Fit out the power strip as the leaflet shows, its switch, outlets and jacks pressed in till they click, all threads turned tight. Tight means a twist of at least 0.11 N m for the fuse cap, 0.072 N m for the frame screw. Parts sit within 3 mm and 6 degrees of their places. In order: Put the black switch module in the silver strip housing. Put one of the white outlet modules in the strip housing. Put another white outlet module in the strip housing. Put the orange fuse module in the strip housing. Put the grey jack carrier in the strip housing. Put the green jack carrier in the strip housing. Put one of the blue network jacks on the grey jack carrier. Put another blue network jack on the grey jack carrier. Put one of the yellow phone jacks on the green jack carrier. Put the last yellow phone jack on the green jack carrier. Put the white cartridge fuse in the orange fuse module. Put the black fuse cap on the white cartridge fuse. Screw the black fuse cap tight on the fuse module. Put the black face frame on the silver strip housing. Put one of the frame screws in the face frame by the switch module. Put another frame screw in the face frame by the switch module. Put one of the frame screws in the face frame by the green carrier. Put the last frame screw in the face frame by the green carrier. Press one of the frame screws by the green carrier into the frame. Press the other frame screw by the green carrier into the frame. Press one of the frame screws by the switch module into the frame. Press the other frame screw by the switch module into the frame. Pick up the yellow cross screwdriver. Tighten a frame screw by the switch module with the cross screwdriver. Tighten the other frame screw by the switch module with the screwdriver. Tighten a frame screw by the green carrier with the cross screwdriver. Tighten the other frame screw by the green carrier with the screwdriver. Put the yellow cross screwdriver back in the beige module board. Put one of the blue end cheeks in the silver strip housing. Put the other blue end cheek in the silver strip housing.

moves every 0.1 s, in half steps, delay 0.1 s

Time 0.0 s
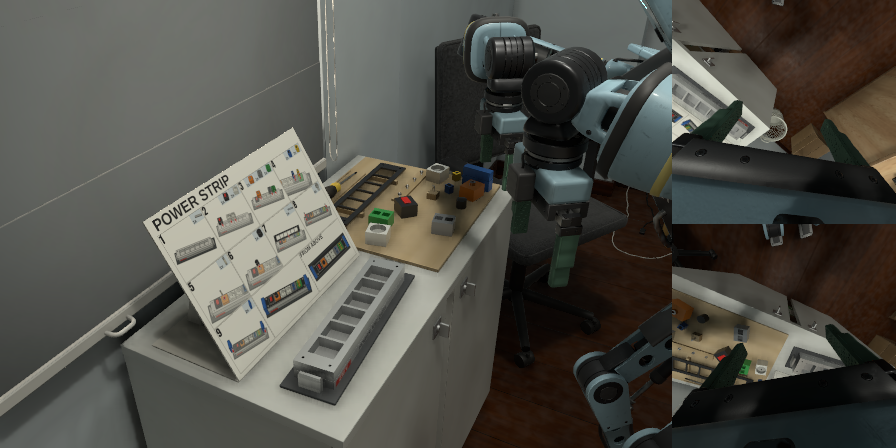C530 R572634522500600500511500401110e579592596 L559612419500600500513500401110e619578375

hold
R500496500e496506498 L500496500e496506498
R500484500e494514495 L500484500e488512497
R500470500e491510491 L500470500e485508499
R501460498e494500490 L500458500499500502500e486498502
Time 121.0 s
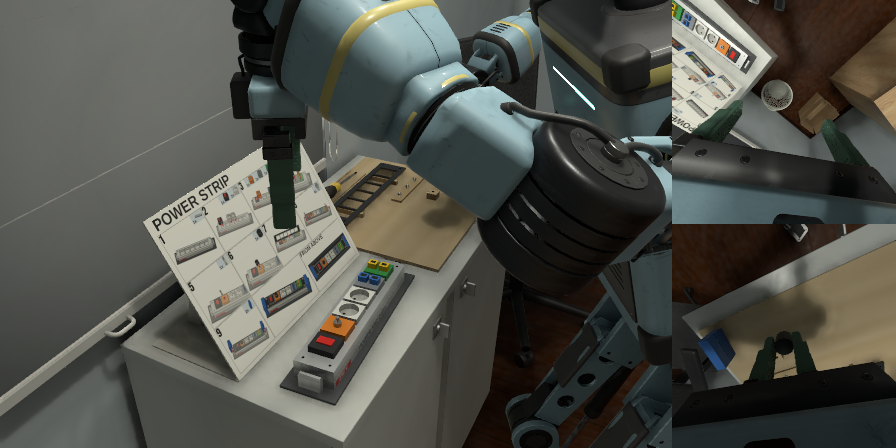C530 R565662573500600500437500422024e625572606 L486577396500600501500501400110e538555351

R445500411497462501500
R445500411500462500500
R445500411500464500500
R444500413500464500500
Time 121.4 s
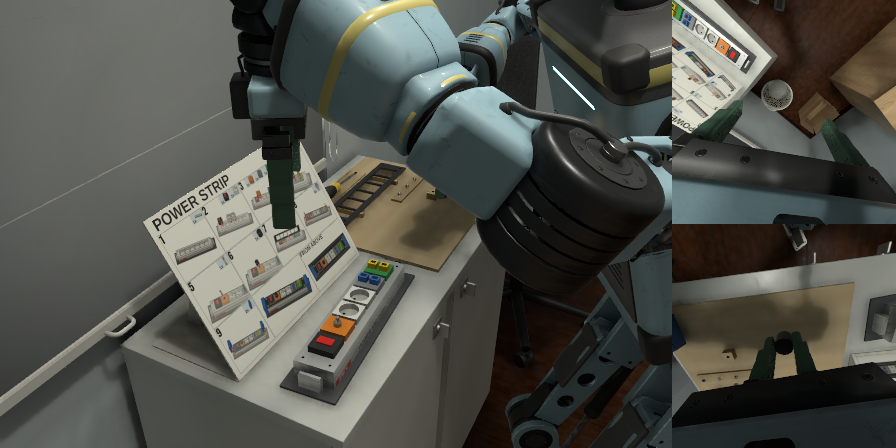C530 R553662554500600500462500408024e598579608 L486577396500600500500500400110e538555351

R446498414498464499500e375520468
R446498414497464501500
R444500413499462502500
R446500414500462500500
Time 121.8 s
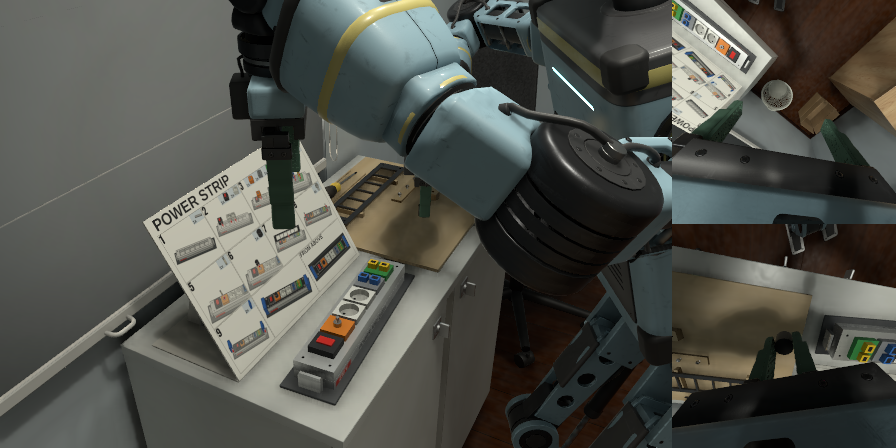C530 R541662535500600500489500401024e571584601 L486577396500600500500500400110e538555351

R447500412500464500500
R446498414499464502500
R446498414499464502500e416502421
R446500414500464500500
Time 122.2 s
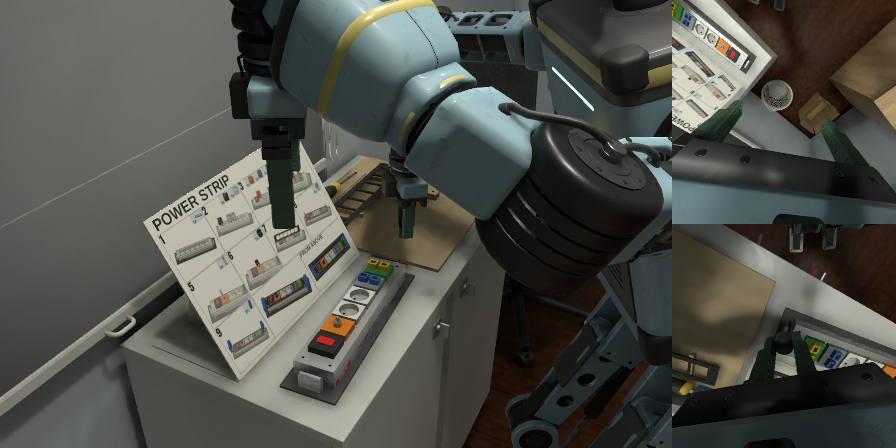C530 R529661515500600500518500402024e549587586 L486577396500600500500500400110e538555351

R446500414500464500500
R446500414500464500500
R446498414499464502500
R448498415499462502500
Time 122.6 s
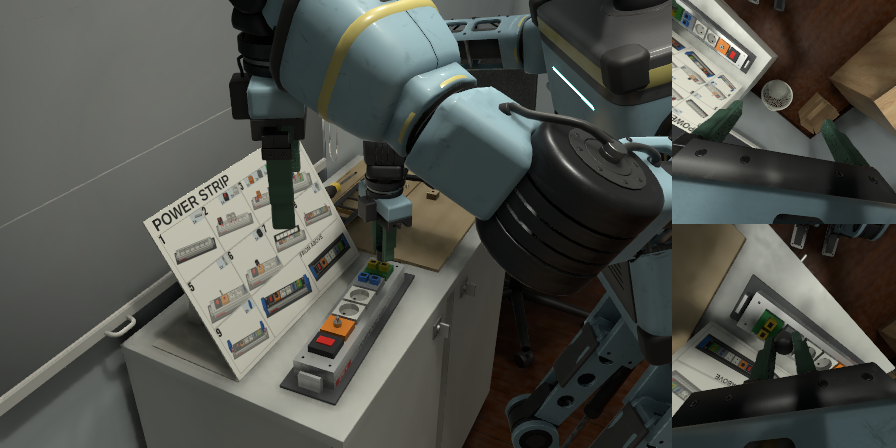C530 R517662496500600500544500410024e533587568 L485577396500600500500500400110e538555351

R447500417500462500500
R445500416500464500500
R447500417499466502500
R456500430499470502500
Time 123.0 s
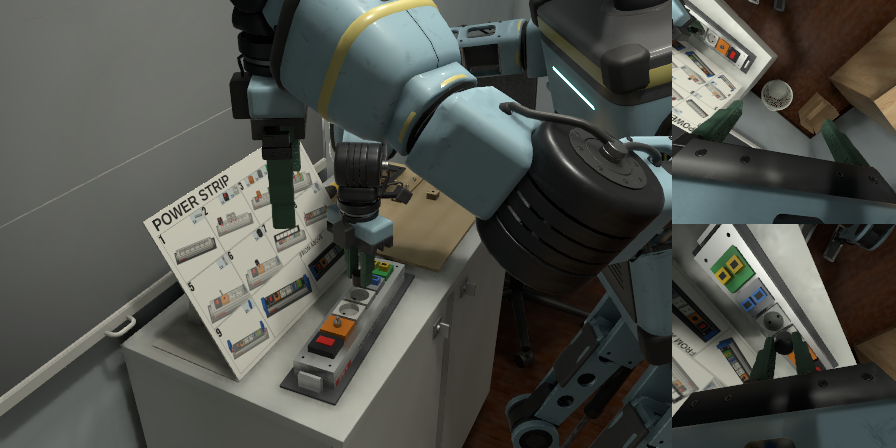C530 R505661477500600500568500426024e525588548 L486577396500600500500500400110e538555351

R465504443499474502500
R479510465499484502500
R490514484500494500500
R495512496
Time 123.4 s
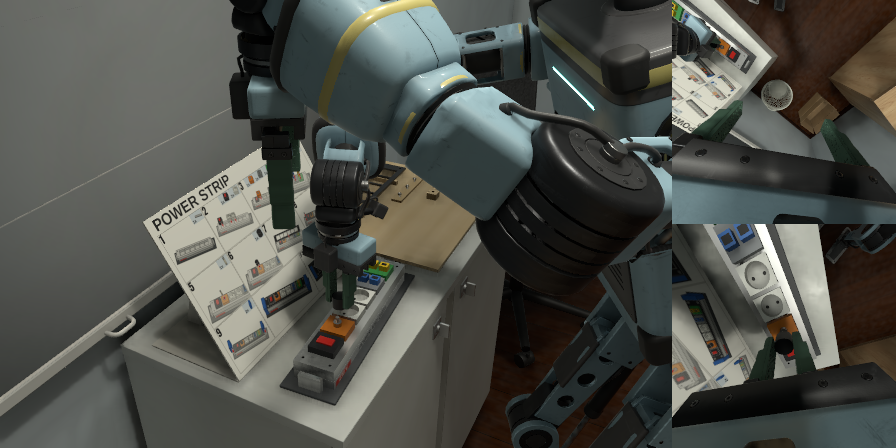C530 R497662465500600500580500440024e522589535 L486577396500600501500501400110e538555351

R498510499
R500506500
R500504500
hold
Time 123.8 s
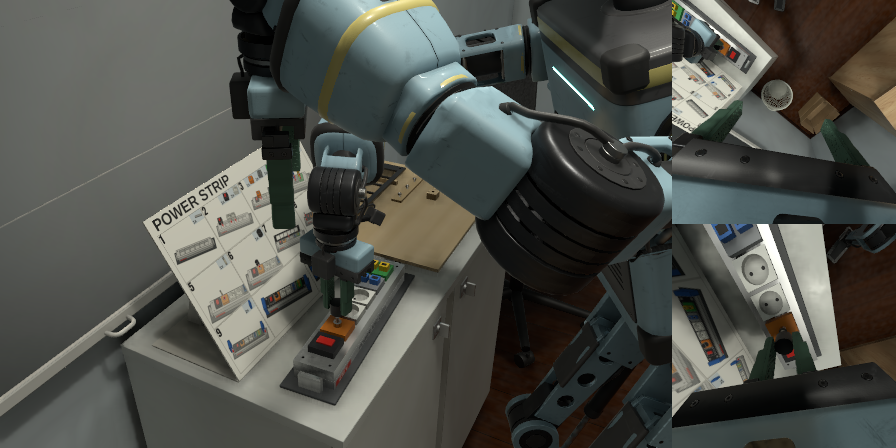C530 R497665464500600500581500441024e522591533 L486577396500600501500501400110e538555351

hold
hold
R501512503
R503524504
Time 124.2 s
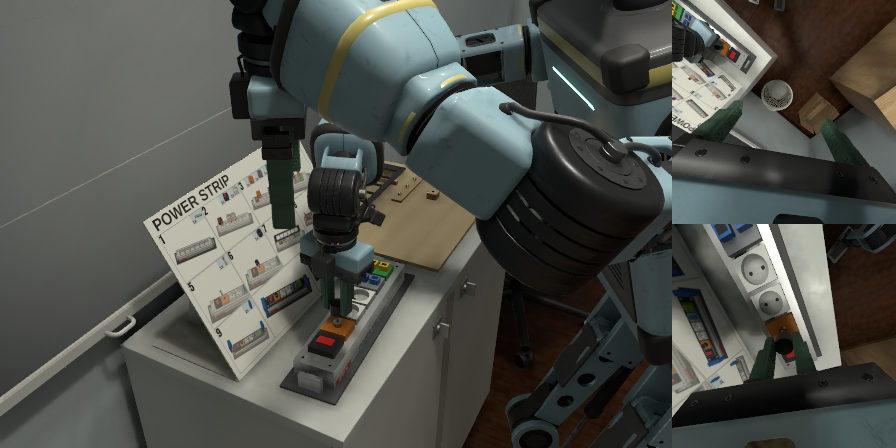C530 R497665464500600500581500441024e522591533 L486577396500600501500501400110e538555351

R503524504
R499516502
R498512499
R500510500
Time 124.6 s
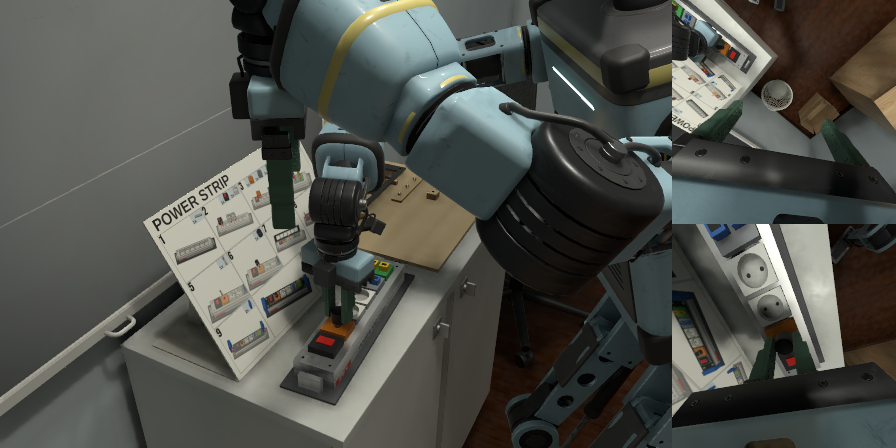C530 R497670465500600500580500441024e523593533 L486577396500600501500501400110e538555351

R500508500
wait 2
R502506501
R500504500
hold
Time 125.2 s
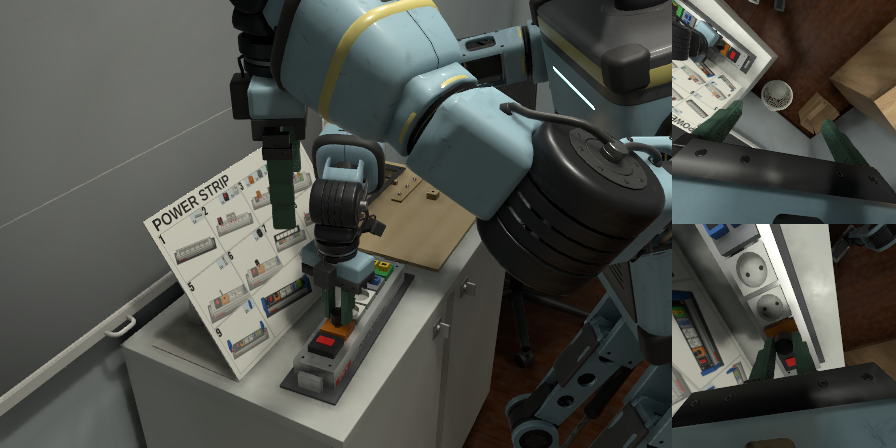C530 R497670465500600500581500441024e523593533 L486577396500600501500501400110e538555351

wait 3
R501502498
R503502499
hold
R501504503
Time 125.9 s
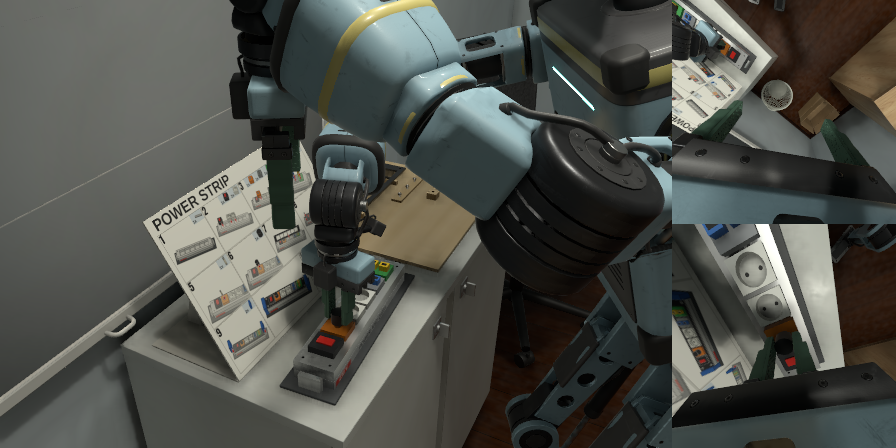C530 R497670464500600500581500441024e523593533 L486577396500600501500501400110e538555351

hold
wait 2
R498502504
hold
R497504501
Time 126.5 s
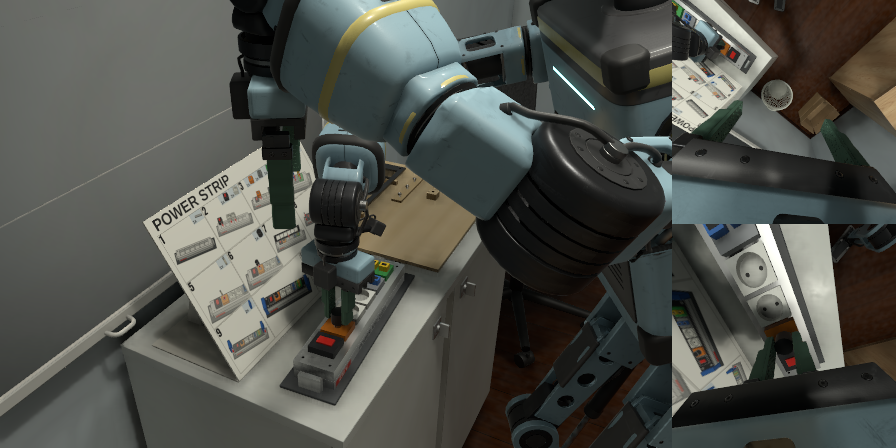C530 R497670465500600500581500441024e523593533 L486577396500600501500501400110e538555351

R500504500
R503506499
hold
hold
hold
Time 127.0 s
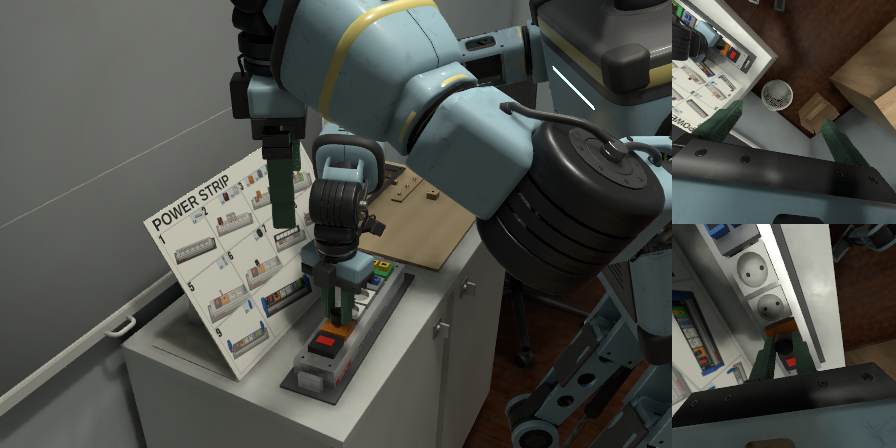C530 R497670465499600500580501441024e523593533 L486577396500600501500501400110e538555351

R502504501
R500502500
R498502499
R499502497
hold
R504502497
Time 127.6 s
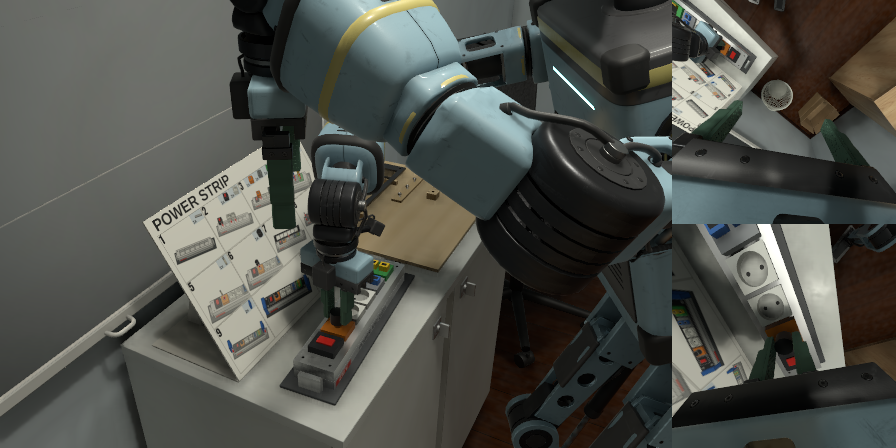C530 R497670465500600500581500441024e523594533 L486577396500600501500501400110e538555351

R504500500
R504500502
R503500504
hold
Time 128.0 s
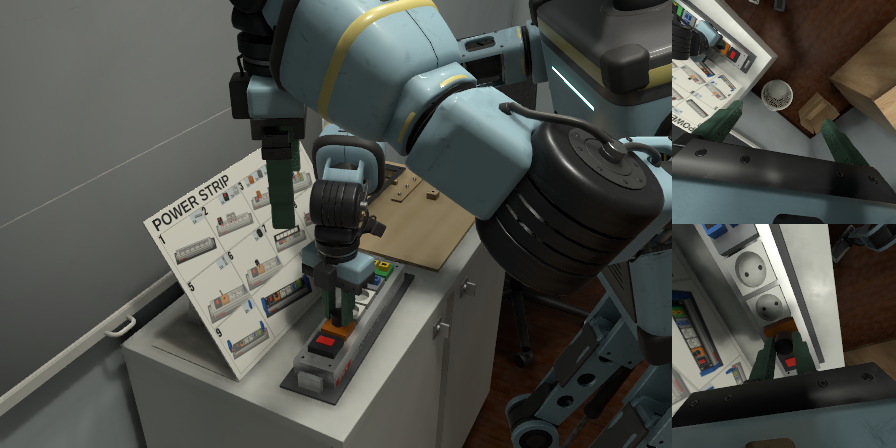C530 R497670465500600500580500441024e523594533 L485577396500600501500501400110e538555351

R501502503
R499502502
hold
R498500499
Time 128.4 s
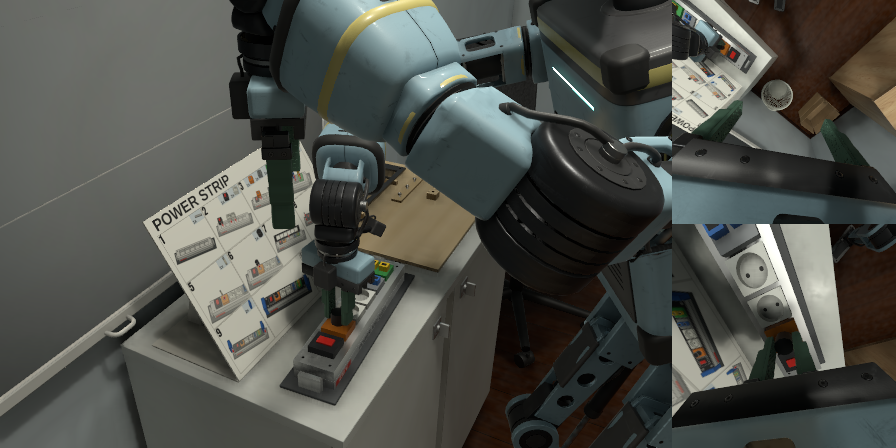C530 R497670465500600500581500441024e523594533 L486577396500600501500501400110e538555351

hold
hold
R501502498
hold
hold
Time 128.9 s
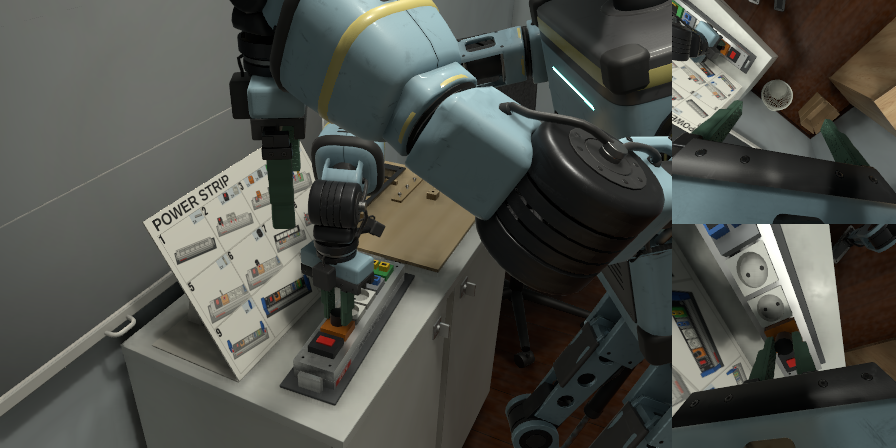C530 R497670465500600500580500441024e523594533 L486577396500600501500501400110e538555351

hold
R501502498498544499500
R501502498498590499500
R501502498500604500500
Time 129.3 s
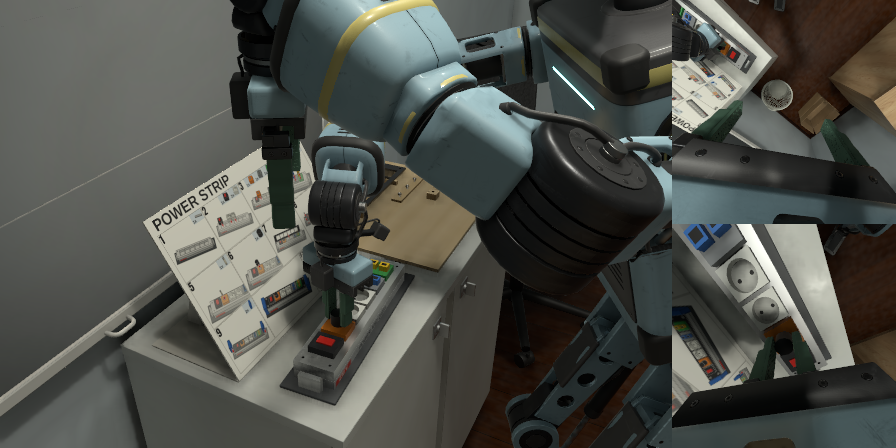C530 R497671465500600500565500424024e523594533 L486577396500600501500501400110e538555351

R501502498500606500500
R501502498499604502500
R499502497497606501500e502506501
R499502497498608499500
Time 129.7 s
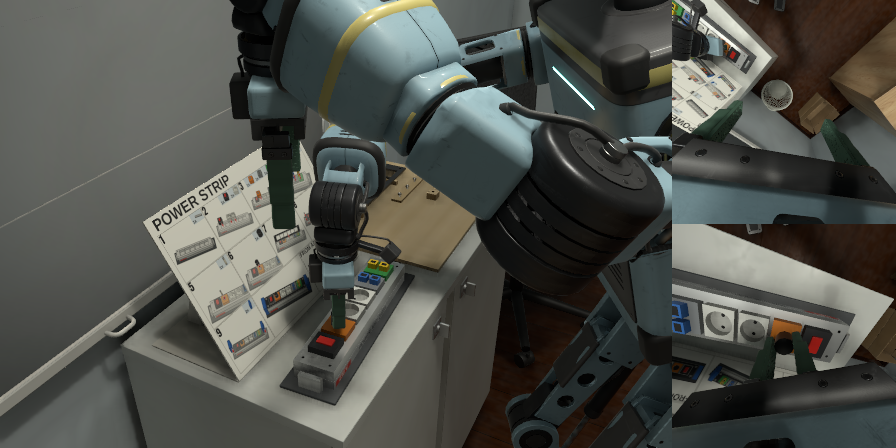C530 R497671464500600500490500400024e523597533 L486577396500600501500501400110e538555351

R498502499500606500500
R498502499500604500500
R498502499499606502500
R498502499499608502500
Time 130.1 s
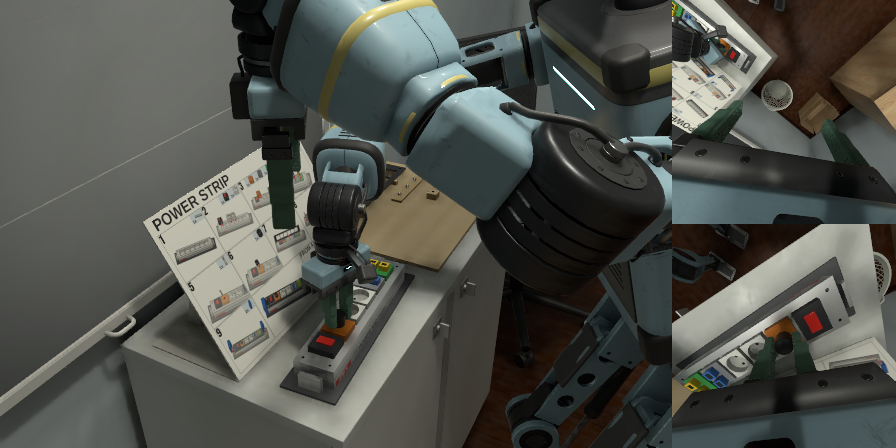C530 R497671464500600500421500438024e524599533 L486577396500600501500501400110e538555351

R498502499500606500500
R497502501498606499500
R497502501500606500500
R497502501500606500500
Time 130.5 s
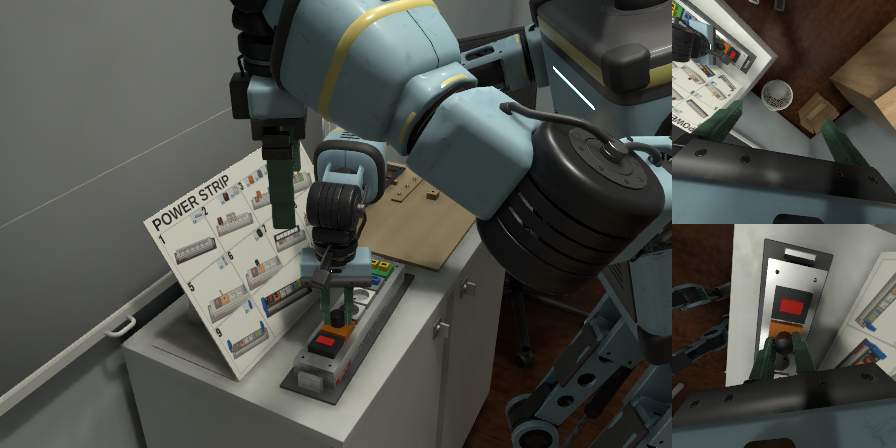C530 R496671464500600500401500514024e525602533 L486577396500600501500501400110e538555351

R499502502500606500500
R499502502500606500500
R499502502500604500500
R499502502500606500500
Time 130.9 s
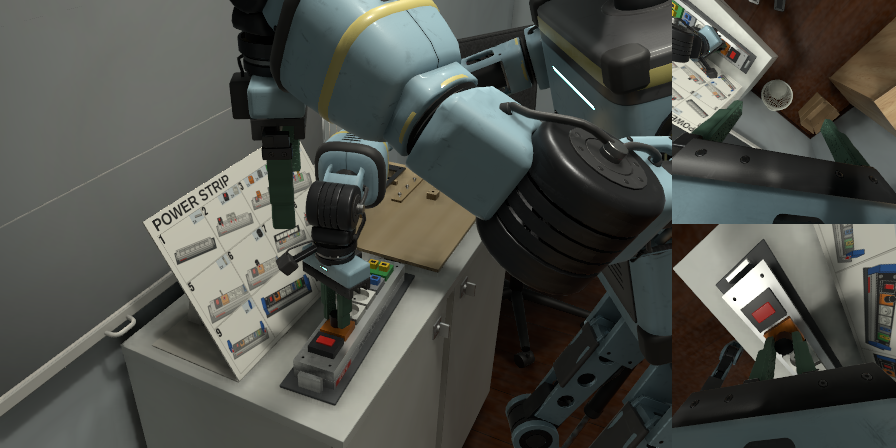C530 R496671464500600500441500581024e527606534 L486577396500600501500501400110e538555351

R501502503500608500500
R501502503501606498500
R501502503501606498500
R501502503500606500500
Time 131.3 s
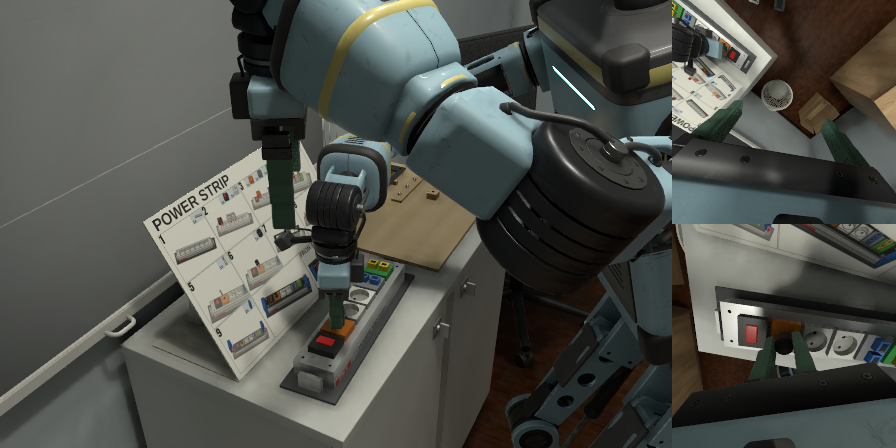C530 R496671465500600500518500598024e529610534 L486577396500600501500501400110e538555351

R501502503500606500500
R502502501499606497500
R502502501499606497500
R502502501500606500500
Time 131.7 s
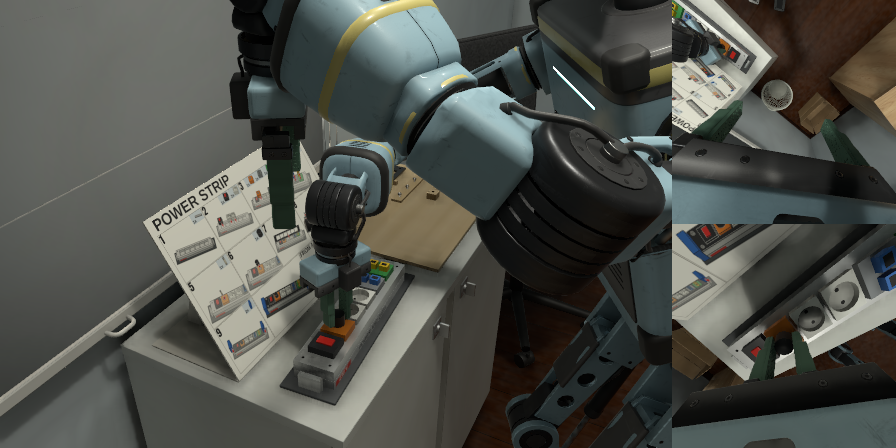C530 R496671465500600500584500555024e531615533 L486577396500600501500501400110e538555351

R502502501500598500500e509518495
R502502501500562500500
R502502501500522500500
hold
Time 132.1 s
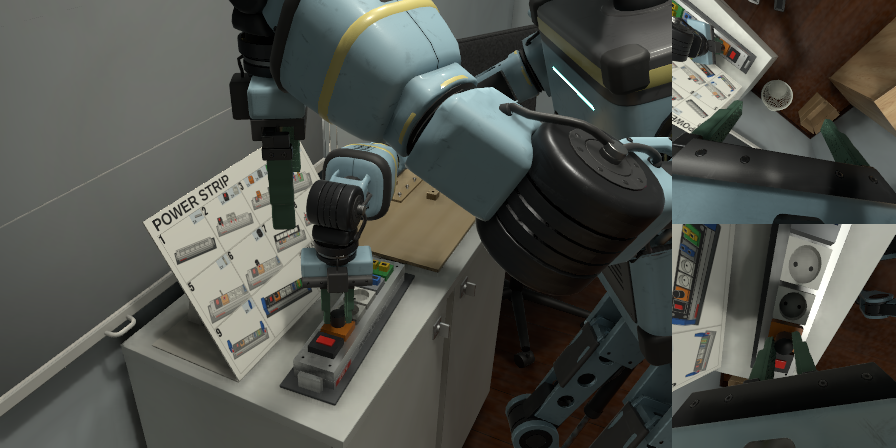C530 R497671465499600500600501501024e533619532 L486577396500600501500501400110e538555351

hold
R502500501
R502500501501500498510
hold
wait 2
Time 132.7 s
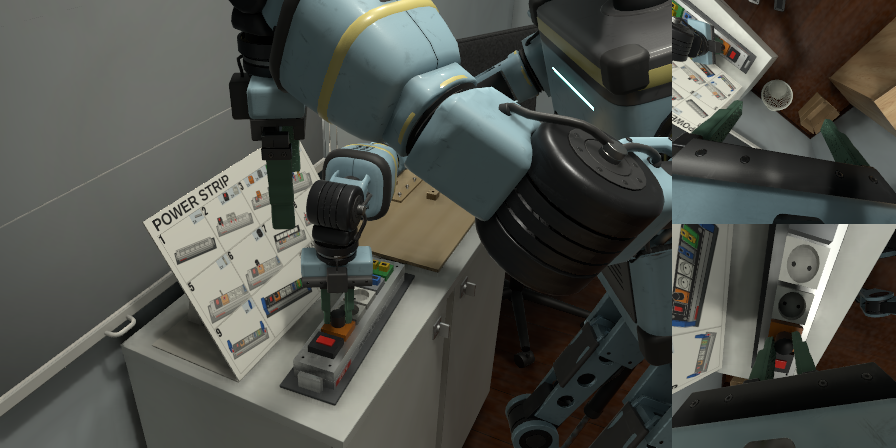C530 R497671465500600500600500500024e533619532 L485577396500600501500501400110e538555351

hold
hold
R498500499500492500500
R498500499500454500500
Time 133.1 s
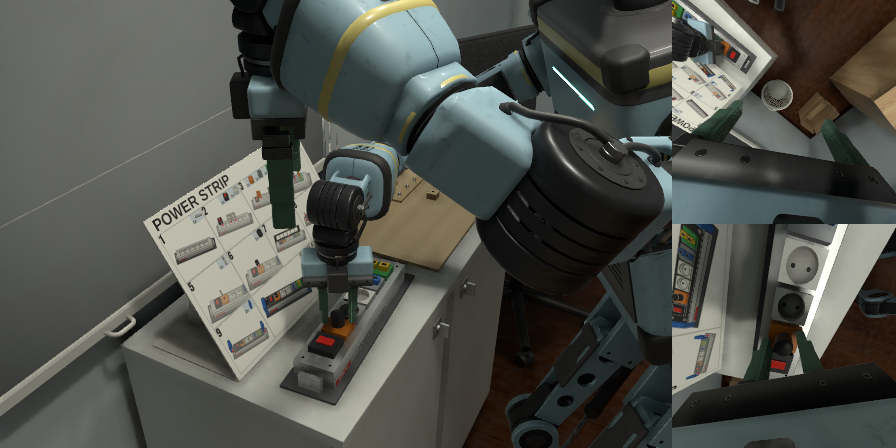C530 R497671465500600500600500500034e533619532 L486577396500600501500501400110e538555351

R498500499500416500500
R497498501500398500500
R498498499500394500500
R498500499500394500500
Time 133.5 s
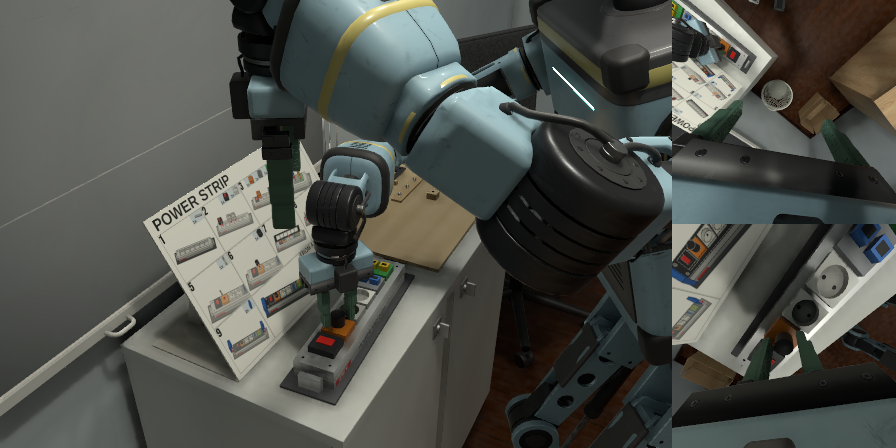C530 R496671465500600501586500551034e531616533 L486577396500600501500501400110e538555351

R498500499500394500500
R499500497500396500500
R499500497500394500500
R501500498500392500500
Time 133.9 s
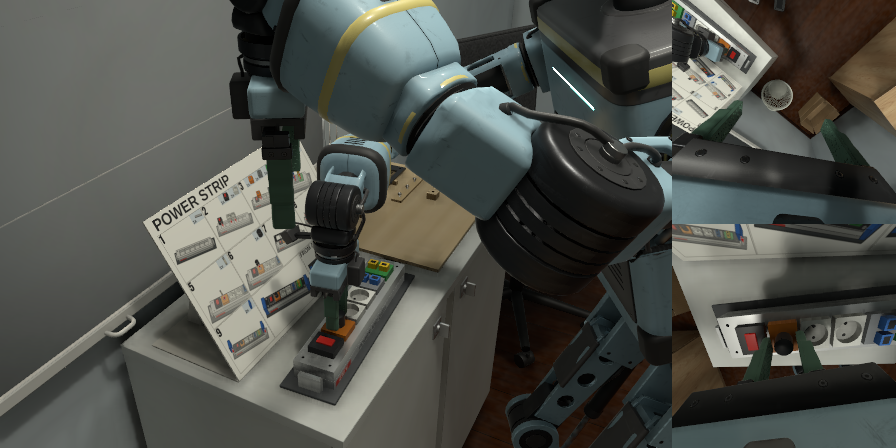C530 R496671465500600500523500597034e529611533 L486577396500600501500501400110e538555351

R500500500500394500500
R500500500500396500500
R499500497500396500500
R501500498500394500500
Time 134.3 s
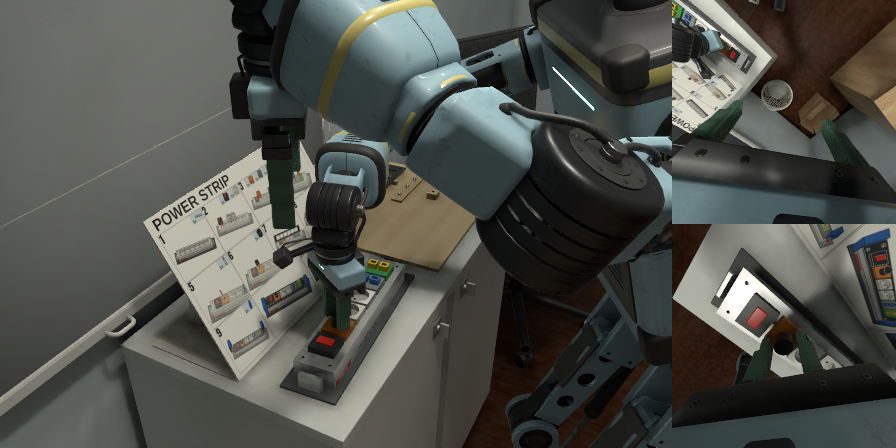C530 R496671464500600500445500584034e527606534 L486577396500600501500501400110e538555351

R501500498500394500500
R503500499500394500500
R501500498500394500500
R502500501500394500500
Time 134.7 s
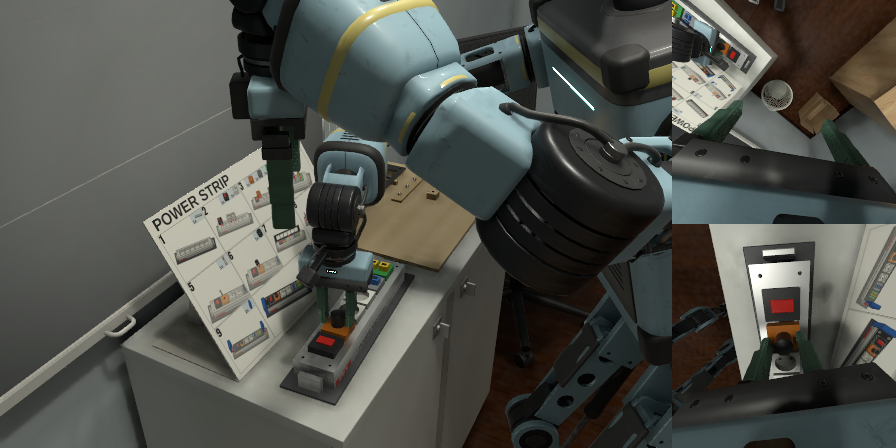C530 R496671464500600500402500519034e525603533 L486577396500600501500501400110e538555351

R502500501500394500500
R500500500500394500500
R503500499500394500500
R502498501500394500500
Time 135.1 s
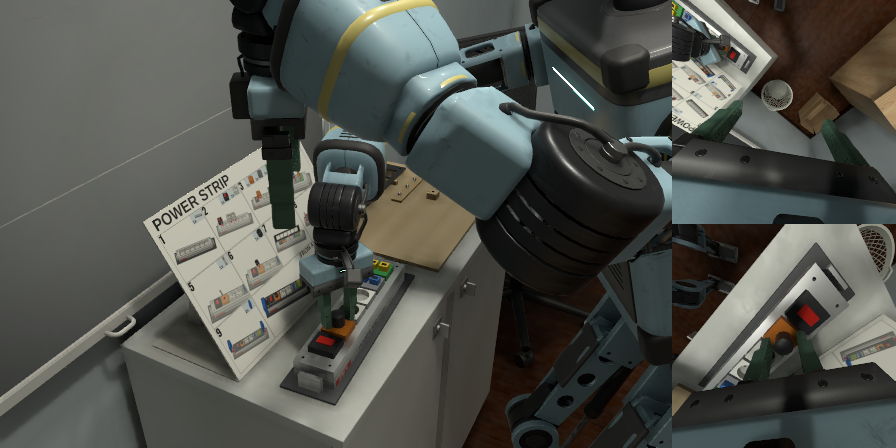C530 R497671464500600500418500442034e524599533 L486577396500600501500501400110e538555351

R502500501502396501500
R502500501502394501500
R500500500500394500500
R499500502500394500500
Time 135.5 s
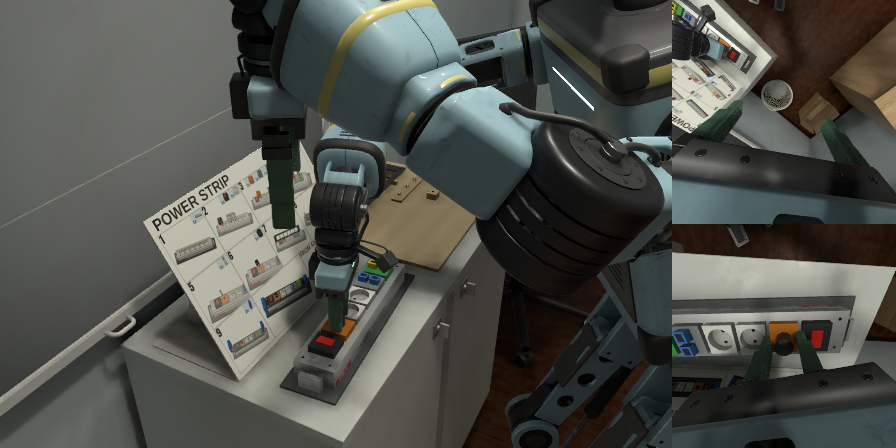C530 R497671464500600500485500401034e523596533 L486577396500600501500501400110e538555351

R501500503500400500500
R499500502500438500500
hold
R500500500
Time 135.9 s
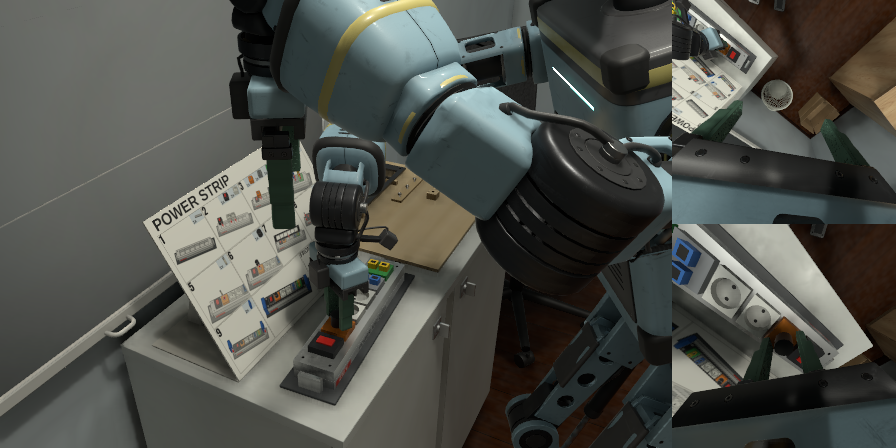C530 R497671465500600499550500413034e523594533 L486577396500600501500501400110e538555351

R500500500500500500466
R500500500
hold
hold
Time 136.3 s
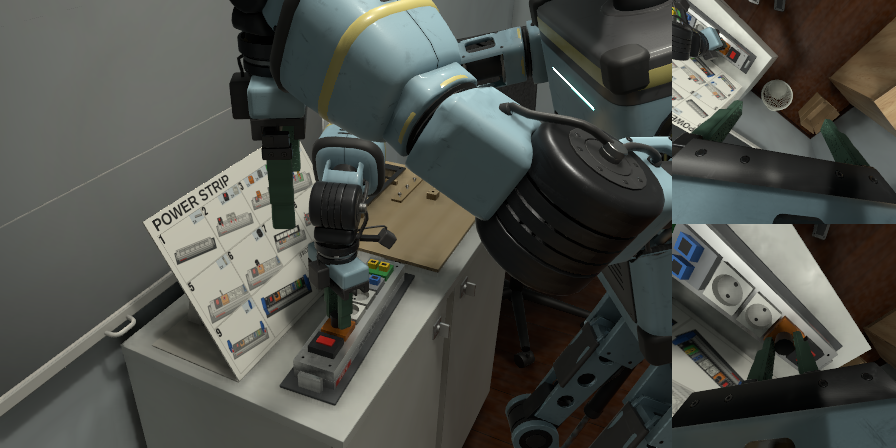C530 R497671465500600500551500414024e523594533 L486577396500600501500501400110e538555351

hold
hold
R500502500500508500500
R501502498500546500500
R501502498501588498500
